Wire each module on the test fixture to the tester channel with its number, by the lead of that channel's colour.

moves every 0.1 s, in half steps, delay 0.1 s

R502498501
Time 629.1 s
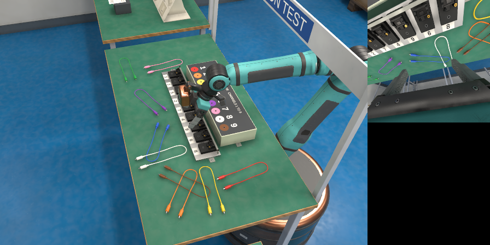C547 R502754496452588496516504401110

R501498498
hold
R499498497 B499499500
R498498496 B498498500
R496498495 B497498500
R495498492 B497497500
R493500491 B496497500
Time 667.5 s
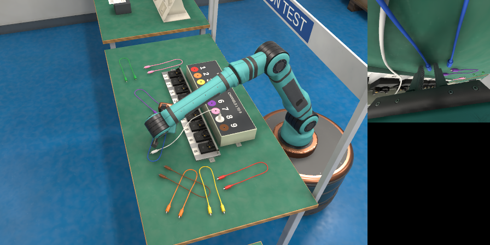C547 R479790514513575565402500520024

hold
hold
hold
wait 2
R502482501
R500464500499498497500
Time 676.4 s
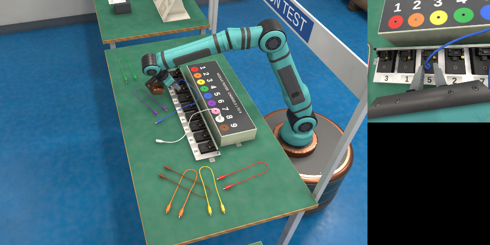C547 R490781577552581528547500412023

R481464489
R462434478
R447410468500500504500
R440402455499500513500
R442410440500502523500
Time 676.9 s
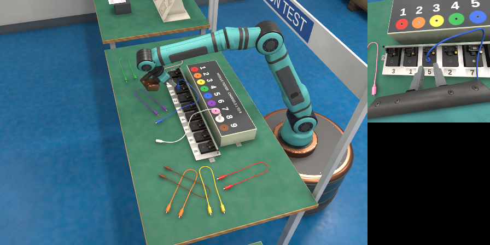C547 R484771573551582528547500412023

R455438415501508538500
R468468393502516552500
R480494369501524561500
R485512352498530566500
R491524339494534566500
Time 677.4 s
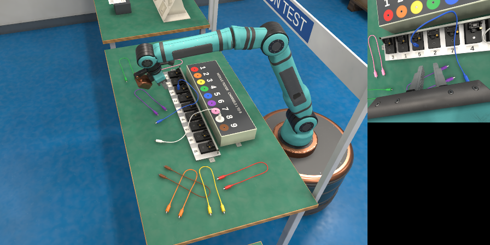C547 R476762554527593525537514408023

R492530333489536566500
R493534331486536564500
R493534331483538564500
R495536332480538560500
R496534337477536558500
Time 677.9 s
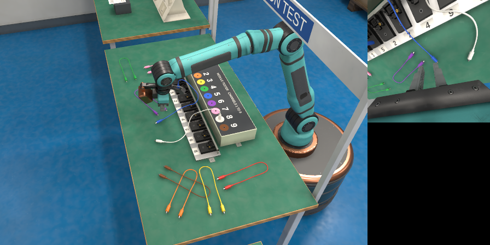C547 R473769521489598517506518402023

R497532352477532551500
R498528373479526543500
R500518409483518532500
R501512443488512521500
R501506468493506512500
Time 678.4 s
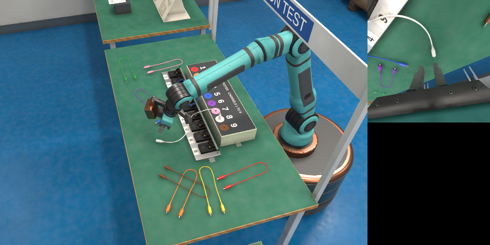C547 R472774496462592510483504402023

R501502482496504507500
R501500491
hold
hold
hold
hold
